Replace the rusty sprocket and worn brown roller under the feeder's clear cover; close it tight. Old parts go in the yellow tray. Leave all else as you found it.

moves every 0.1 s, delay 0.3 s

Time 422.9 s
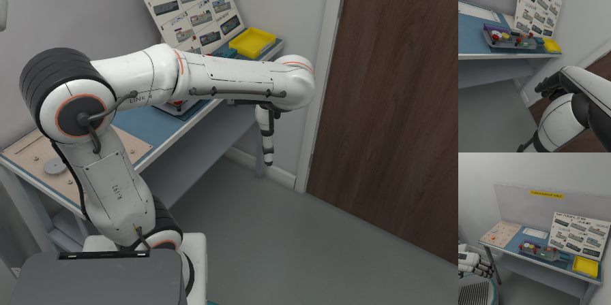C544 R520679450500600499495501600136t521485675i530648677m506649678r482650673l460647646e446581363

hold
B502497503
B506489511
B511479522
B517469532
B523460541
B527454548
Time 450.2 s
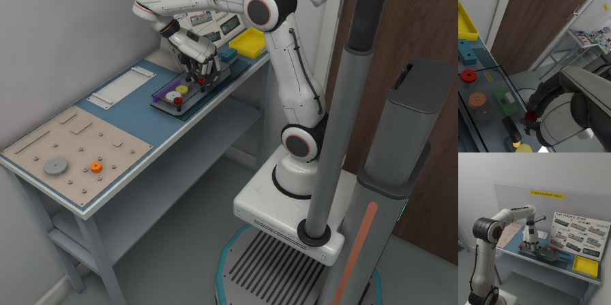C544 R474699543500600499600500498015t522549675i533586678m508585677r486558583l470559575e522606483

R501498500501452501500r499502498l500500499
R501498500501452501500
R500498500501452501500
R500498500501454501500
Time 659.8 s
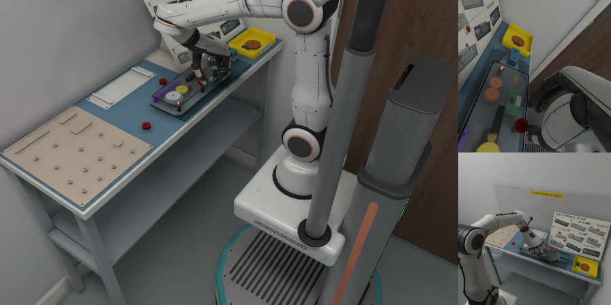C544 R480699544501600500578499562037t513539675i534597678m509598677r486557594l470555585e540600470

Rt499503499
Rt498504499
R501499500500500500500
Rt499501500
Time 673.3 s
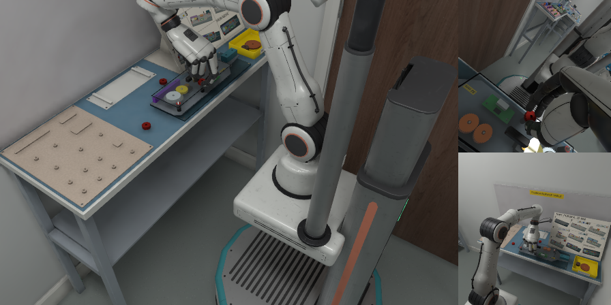C544 R473699544501600500587499451015t519550675i534587678m508585677r486561579l469559572e518610490

hold
hold
Rt503510497i499494498m500495498
Rt499500500i501500500m500499500
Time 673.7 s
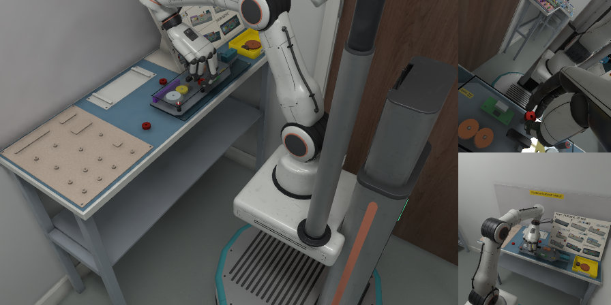C544 R474699544501600500585499447015t521549675i534586678m508585677r486561579l469559572e518610492

Rt499499500i500501500m500501500
Rt499499500i500502500m500502500
Rt500498500i499502500m500502500
Rt500498500i500503500m500503500
Rt500493500i499507500m500507500r500498505l501498504
R501500500t501493500i500505500l500498504
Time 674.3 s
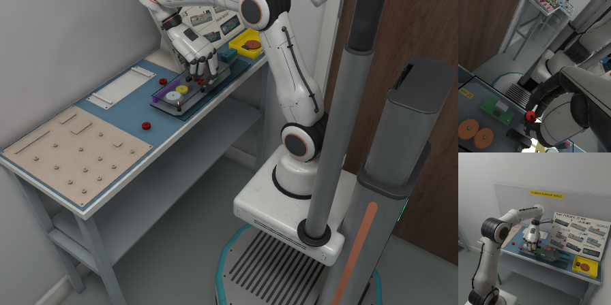C544 R474699544501600500585499447019t521547676i534588678m508587677r486561579l469559572e518610492

Rt501494501r500498510l501497508
Rm501501501r500498507l500499505
R501499500500495500500t500497501r500500505l501500505
R501499500500485500500t500497501r500500503l501500502
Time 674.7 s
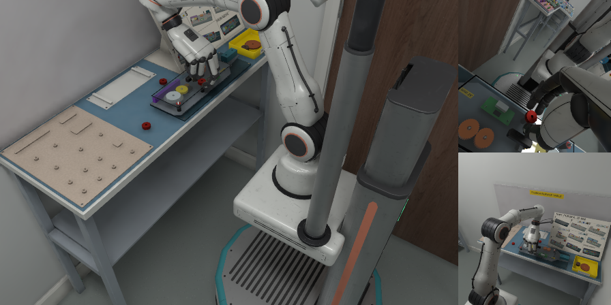C544 R474700544501600499585499447031t521541676i534594678m508593677r486559583l469558575e518610492

R500500499500476500500t500496501r500500503l501500502
R500500499500470500500l500500502
R500499499500464500500r500499502l500500502
R501499499500460500500t499496500
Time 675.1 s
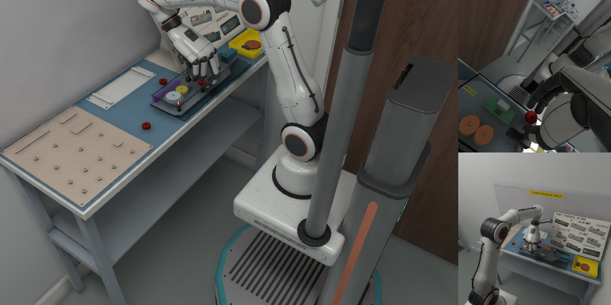C544 R474700544501600499590499456033t521540676i534594678m509594678r486558590l469557581e518610490

R501500498501455500500l501499501
R501500498501452500500l501499501
R501499498501452500500t499499500
R501499499501453500500t499500500
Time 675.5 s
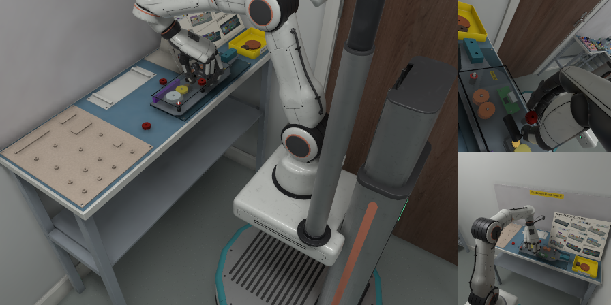C544 R474700544500600499600500507036t522537677i534594678m509594678r486557593l469556584e523606482

R501499499501457500500t499501500
R501500498501461500500
R501500499501467500500t499501500
R502500499500472500500t499501500
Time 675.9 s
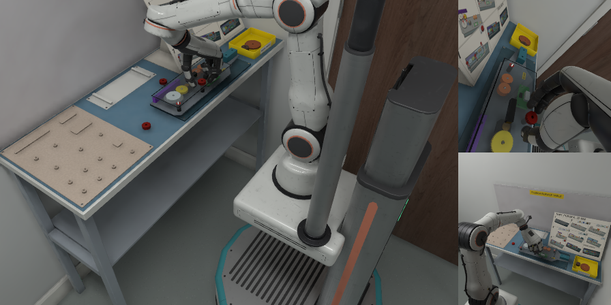C544 R474700544501600499571500570037t522536677i534594678m509594678r486557593l470555584e539600470

R501500499500481501500
R501500500501491501500
hold
Ri500501500
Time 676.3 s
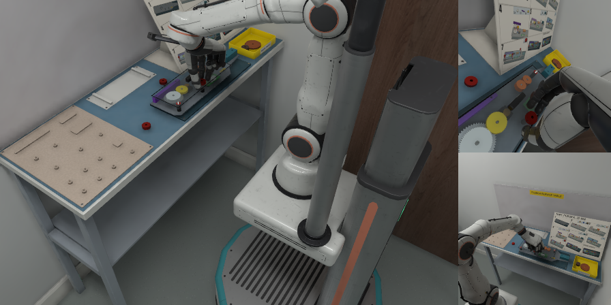C544 R474700543502600499528500596035t521538677i534594678m509594678r486557593l470555584e553599463

Rt501501500
R501500500t501506500i500495500m500494500
Rt501512500i500488500m500489500
Rt501504499i500498500m500498499
Rt501512497i499495499m499494498r500501497l500501497
